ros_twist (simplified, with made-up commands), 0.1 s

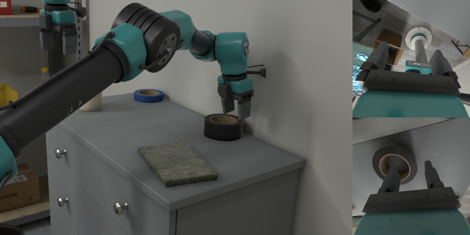R 865 -156 937, 17 -5 -98, -26 -96 0, 56. L 558 259 1094, 0 0 -100, 0 -100 0, 94. Camera -162 -776 1299, 73 60 -31, 64 -76 4

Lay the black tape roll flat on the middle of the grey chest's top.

right_twist: {linear: {x: 0.000, y: 0.000, z: -0.055}, angular: {x: 0.00, y: 0.00, z: 0.00}}
right_gripper: {position: 0.056}
left_twist: {linear: {x: 0.000, y: 0.000, z: 0.000}, angular: {x: 0.00, y: 0.00, z: 0.00}}
left_gripper: {position: 0.094}
